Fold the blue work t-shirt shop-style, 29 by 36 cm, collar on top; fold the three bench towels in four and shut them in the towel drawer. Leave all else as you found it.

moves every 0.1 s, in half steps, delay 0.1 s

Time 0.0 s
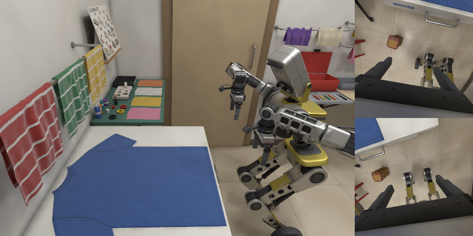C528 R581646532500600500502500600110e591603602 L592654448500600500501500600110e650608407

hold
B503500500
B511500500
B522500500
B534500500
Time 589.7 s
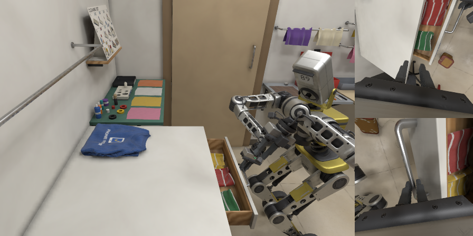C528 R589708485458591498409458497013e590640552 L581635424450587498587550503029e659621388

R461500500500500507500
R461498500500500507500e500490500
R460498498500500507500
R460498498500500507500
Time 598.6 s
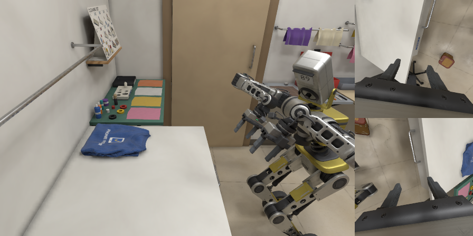C528 R585658498450586498414450497069e594610569 L580636424450587498586550503069e660622387

done
